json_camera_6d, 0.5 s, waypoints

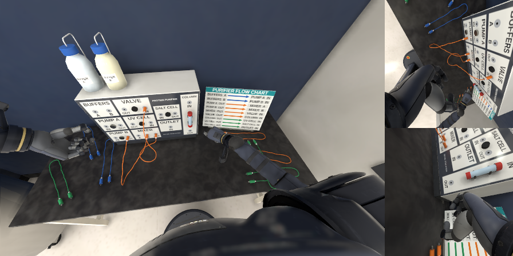R 124 57 810, 7 10 99, -87 -47 11, 21, tips 17 22 107, 17 72 108, 6 43 74, -10 40 66, -21 39 60. L -335 23 437, 82 -24 53, 27 -64 -72, 21, tips 17 -22 107, 17 -72 108, 7 -43 74, -10 -41 66, -21 -40 59. Base. Head -16 52. Camera 763, 0 -62 -78
{"right": {"position": [0.124, 0.057, 0.810], "rotation": [-0.481, 0.875, -0.048, -0.874, -0.474, 0.111], "gripper": 0.021, "thumb": [0.017, 0.022, 0.107], "index": [0.017, 0.072, 0.108], "middle": [0.006, 0.043, 0.074], "ring": [-0.010, 0.040, 0.066], "little": [-0.021, 0.039, 0.060]}, "left": {"position": [-0.335, 0.023, 0.437], "rotation": [-0.510, -0.727, 0.459, 0.274, -0.643, -0.715], "gripper": 0.021, "thumb": [0.017, -0.022, 0.107], "index": [0.017, -0.072, 0.108], "middle": [0.007, -0.043, 0.074], "ring": [-0.010, -0.041, 0.066], "little": [-0.021, -0.040, 0.059]}, "base": [0.000, 0.000, 0.000], "head": [-0.282, 0.901]}

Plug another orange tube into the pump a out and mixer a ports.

{"right": {"position": [0.208, 0.046, 0.841], "rotation": [-0.911, 0.222, -0.349, -0.357, -0.848, 0.393], "gripper": 0.021, "thumb": [0.017, 0.022, 0.107], "index": [0.017, 0.071, 0.107], "middle": [0.006, 0.043, 0.074], "ring": [-0.010, 0.040, 0.066], "little": [-0.021, 0.039, 0.059]}, "left": {"position": [-0.335, 0.023, 0.437], "rotation": [-0.510, -0.727, 0.459, 0.274, -0.643, -0.715], "gripper": 0.021, "thumb": [0.017, -0.022, 0.106], "index": [0.017, -0.072, 0.108], "middle": [0.007, -0.043, 0.074], "ring": [-0.010, -0.041, 0.066], "little": [-0.022, -0.040, 0.059]}, "base": [0.000, 0.000, 0.000], "head": [-0.282, 0.901]}
